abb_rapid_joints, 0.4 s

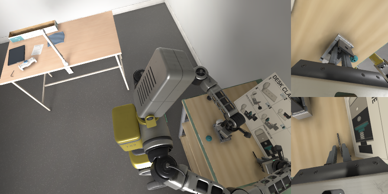R joints 73 36 -78 50 -77 79 -84, 572 -247 62, -2 42 -91, 100 4 0, 17. L joints 84 -2 -101 70 -92 78 10, 449 -70 58, 0 0 -100, -89 -46 0, 14. Torso joints 459. Base. Camera 42 -331 1106, 0 52 -86, 97 -20 -11
T_ROB_R: MoveAbsJ [72.7,35.7,-77.6,49.6,-77.0,78.7,-83.5], vmax, fine, tool0;
T_ROB_R: g_MoveTo 16.9;
T_ROB_L: MoveAbsJ [83.9,-2.0,-100.9,69.5,-91.9,78.0,9.5], vmax, fine, tool0;
T_ROB_L: g_MoveTo 13.5;
Set_torso [459.3];
Set_base [0.0,0.0,0.0];

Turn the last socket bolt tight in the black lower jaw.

T_ROB_R: MoveAbsJ [72.7,35.6,-77.5,49.4,-77.0,78.7,-83.6], vmax, fine, tool0;
T_ROB_L: MoveAbsJ [83.9,-2.0,-100.8,69.4,-91.9,78.0,3.8], vmax, fine, tool0;
T_ROB_L: g_MoveTo 0.0;
Set_base [0.2,0.0,0.0];
